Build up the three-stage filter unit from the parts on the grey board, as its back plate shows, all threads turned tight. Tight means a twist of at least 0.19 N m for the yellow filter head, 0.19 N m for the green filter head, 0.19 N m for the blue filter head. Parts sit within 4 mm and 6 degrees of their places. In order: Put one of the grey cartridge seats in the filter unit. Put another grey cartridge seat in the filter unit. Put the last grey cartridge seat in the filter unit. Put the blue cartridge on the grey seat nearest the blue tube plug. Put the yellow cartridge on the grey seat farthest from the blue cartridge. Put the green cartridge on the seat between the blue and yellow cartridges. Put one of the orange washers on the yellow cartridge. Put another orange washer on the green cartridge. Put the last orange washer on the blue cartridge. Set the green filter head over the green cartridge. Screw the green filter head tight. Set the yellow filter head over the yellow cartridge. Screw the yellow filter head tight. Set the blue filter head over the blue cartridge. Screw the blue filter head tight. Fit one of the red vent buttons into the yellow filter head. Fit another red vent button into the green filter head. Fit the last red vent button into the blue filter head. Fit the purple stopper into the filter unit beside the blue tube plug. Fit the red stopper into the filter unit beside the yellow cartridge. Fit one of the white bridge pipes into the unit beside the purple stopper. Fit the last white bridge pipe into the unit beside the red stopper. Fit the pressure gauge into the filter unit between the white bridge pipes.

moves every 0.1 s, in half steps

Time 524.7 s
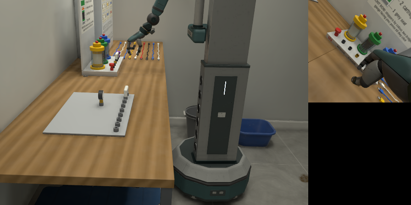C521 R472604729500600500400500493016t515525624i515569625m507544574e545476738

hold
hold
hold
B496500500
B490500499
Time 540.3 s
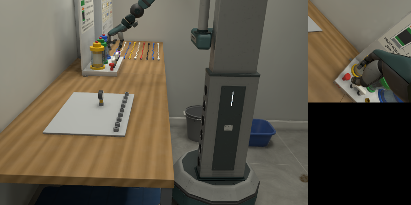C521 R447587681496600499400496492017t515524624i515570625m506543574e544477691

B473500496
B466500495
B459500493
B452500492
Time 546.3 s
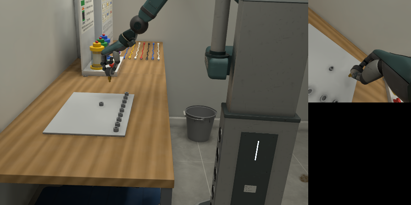C521 R453591581495600501401495516002t519535624i516561625m507544564e544474570

R507494517
hold
hold
Rt501532484
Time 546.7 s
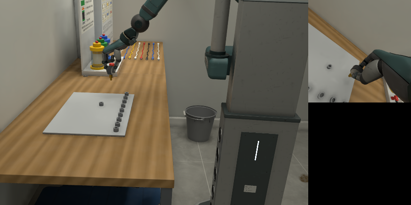C521 R454590583496600501402496517002t519535624i516561625m507545563e544474571

R500500500500500500500
B504500500
B510500501
B517500502
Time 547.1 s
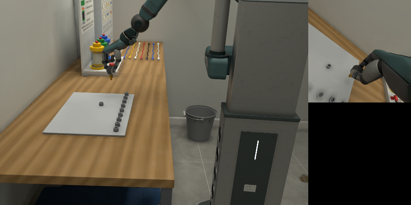C521 R454590585496600501402496517002t518535624i516561625m507545563e544474573

B524500503
B531500504
B538500505
B544500506
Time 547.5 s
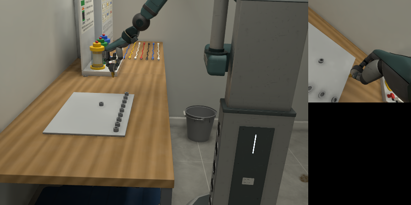C521 R455590596496600501401496516002t518535624i516561625m507545563e545474585

B549500507
Rt501531485 B554500507
B558501507
B563501508
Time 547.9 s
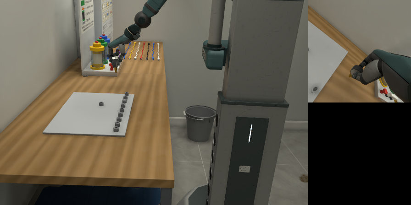C521 R456590616496600501401496514003t517535624i516561625m507545563e547474608

B565501507
B568500506
B570500507
B571501509
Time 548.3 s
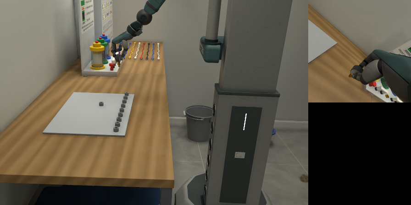C521 R458590643496600501401496512003t517535624i516561625m507545563e548474636

B571501510
R502498499 B571501507
B570500507
B568501507
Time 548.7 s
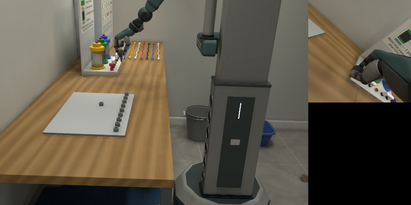C521 R458590670496600501400496509003t517535624i516561625m507545563e549474666

R500500500 B566501508
B562501507
B558500506
B555500506
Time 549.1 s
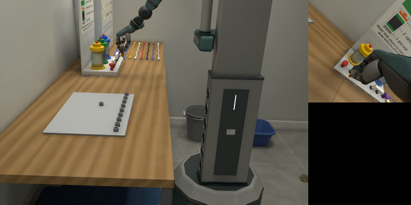C521 R458590694496600500400496507003t517535624i516561625m507545563e549474692

Rt500531485i506468484 B549500506
B544500506
B538500505
B531500504
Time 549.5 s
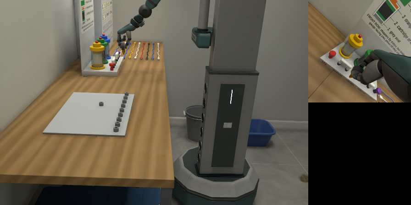C521 R457590712496600500400496505002t514535624i515561625m507545563e548474711

B524500503
B518500502
B511500502
hold
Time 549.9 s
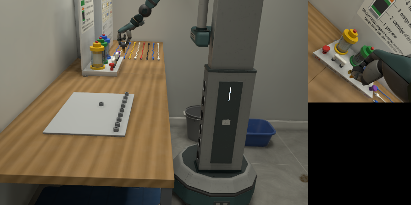C521 R457590719496600500400496504002t512535623i516561625m507545563e548474719

Rt506531485i506468483
hold
hold
hold
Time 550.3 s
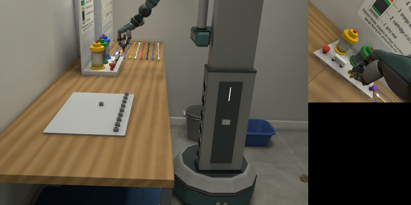C521 R457590719496600500400496504002t512535623i517561625m507545563e548474719

Rt508531485
hold
hold
R501498502
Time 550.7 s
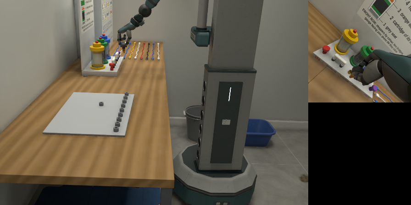C521 R457590719496600500400496504002t513535623i517561625m507545563e548474719

R498488508500502500500
R496482519500504500500
R492490544500508500500t509531485
R488502567500512500500
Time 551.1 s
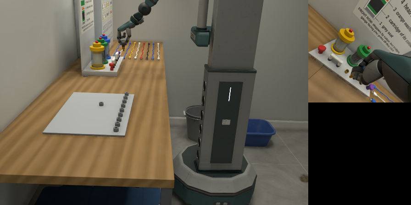C521 R456588724496600501400496507002t513535623i517561625m507545563e549473721

R487508570500512500500
R490510563500512500500
R493506546500508500500
R496504529500504500500
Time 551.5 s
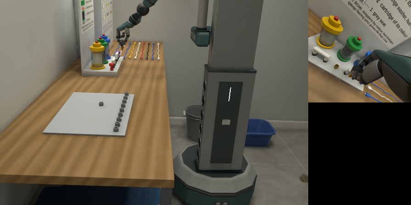C521 R454590737496600501401496516003t516535624i517561625m507545563e547476726

R500502517
R500500507
R501498502500500500500
hold
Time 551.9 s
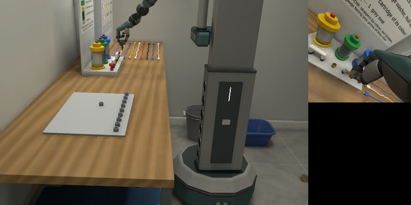C521 R453590739496600501401496517003t517535624i517561625m507545563e546477727

B499500500
R500500500 B491500496
B476500490
B461501484
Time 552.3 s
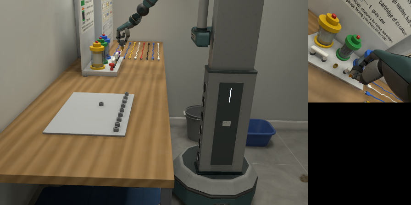C521 R454590735496600501402496519003t517535624i517561625m507545563e547477723

B451501481
B450501482
B456501484
B468500487
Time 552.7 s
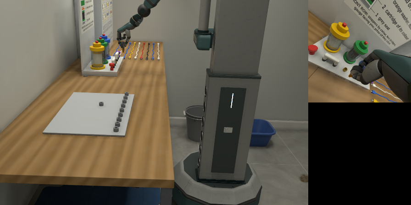C521 R456590723496600501403496524003t517535624i517561625m507545563e548477706

B485500494
hold
hold
hold
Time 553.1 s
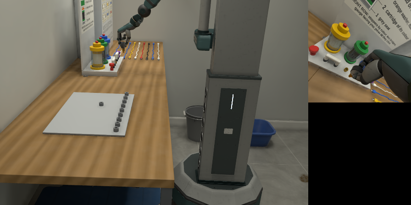C521 R456590722496600501403496525003t517535624i517561625m507545563e548477702

hold
hold
hold
hold
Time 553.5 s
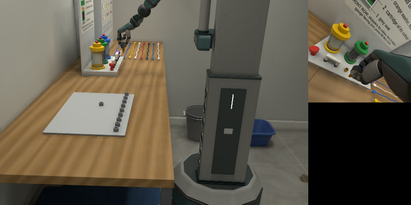C521 R456590722496600501403496524003t517535624i517561625m507545563e548477702

hold
hold
R501490487500498500500
R500482468500494500500
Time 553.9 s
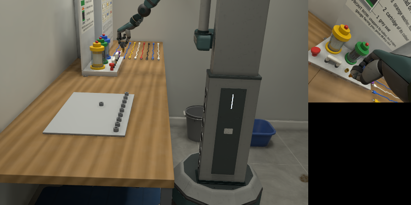C521 R456589720496600501403496523003t517535624i517561625m507545563e549476702

R501488438500490500500
R502502414500484500500
R499510411500484500500
R499508421500486500500
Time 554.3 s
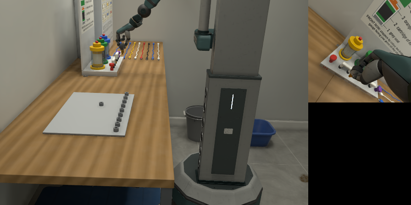C521 R456589703496600501401496513003t517535624i517561625m507545563e549475696

R501506441500490500500
R502504460500494500500
R500502478
R499500491500498500500
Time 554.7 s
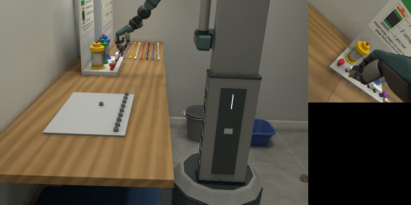C521 R456590696496600500400496508003t517535624i517561625m507545563e548475692

hold
hold
B504500501
B515500504
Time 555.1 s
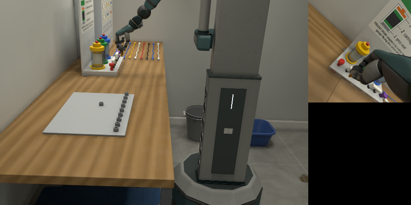C521 R456590696496600501400496508003t517535624i517561625m507545563e548475692

B531500508
B544500511
B552501513
B553501514
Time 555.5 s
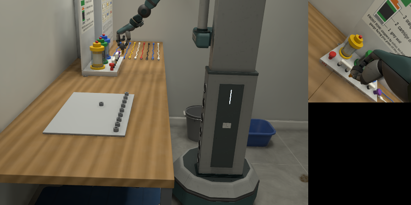C521 R456590711496600500400496504003t517535624i517561625m507545563e548475708

B549501512
B539500509
B525500505
B510500503
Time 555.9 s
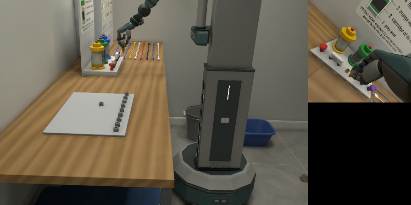C521 R456590723496600500400496502003t517535624i517561625m507545563e548475724

hold
hold
hold
hold
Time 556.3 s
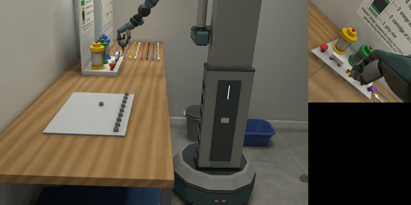C521 R456590722496600500400496502003t517535624i517561625m507545563e548475724

hold
hold
R493518500501500502500
R482538502
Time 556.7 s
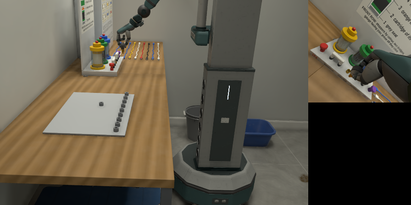C521 R455593722495600501400495501003t517535624i517561625m507545563e547476724

R463546503501500504500
R450542501t503531485
R454528500501498502500
R467512501
